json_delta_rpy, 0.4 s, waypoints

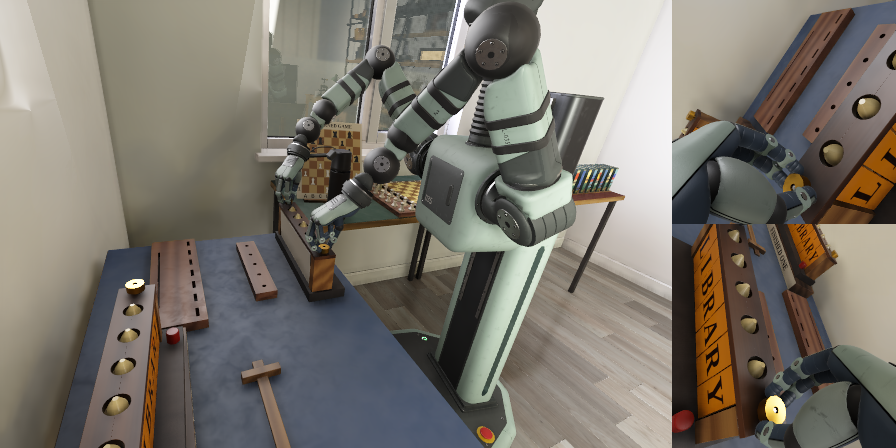R 452 -208 128, 1 0 -100, 64 77 0, 19, tips 10 23 104, 21 53 105, 5 57 106, -9 36 47. L 409 62 129, 0 1 -100, -100 -6 0, 12, tips 18 -27 104, 21 -50 104, 3 -52 105, -9 -37 47. Base. Camera 562 669 463, -25 -88 -41, -97 23 10

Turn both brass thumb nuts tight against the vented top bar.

{"right": {"position": {"x": 1.2, "y": -0.3, "z": -0.3}, "rotation": {"roll": 0.1, "pitch": 0.0, "yaw": 38.5}, "grip": 0.40, "thumb": {"thumb_x": 1.4, "thumb_y": -6.6, "thumb_z": 0.0}, "index": {"index_x": -1.1, "index_y": 9.1, "index_z": -0.1}, "middle": {"middle_x": 1.0, "middle_y": 5.1, "middle_z": 0.0}, "ring": {"ring_x": 0.0, "ring_y": -2.2, "ring_z": 6.3}}, "left": {"position": {"x": 0.4, "y": 0.0, "z": 0.3}, "rotation": {"roll": -0.3, "pitch": 0.1, "yaw": 0.0}, "grip": 0.00, "thumb": {"thumb_x": -11.3, "thumb_y": -20.3, "thumb_z": -9.1}, "index": {"index_x": -2.5, "index_y": 8.9, "index_z": -2.8}, "middle": {"middle_x": 1.1, "middle_y": 10.8, "middle_z": -5.0}, "ring": {"ring_x": 0.0, "ring_y": -0.1, "ring_z": 0.0}}, "base": {"forward": -0.3, "left": 0.2, "turn_left": 0.0}}
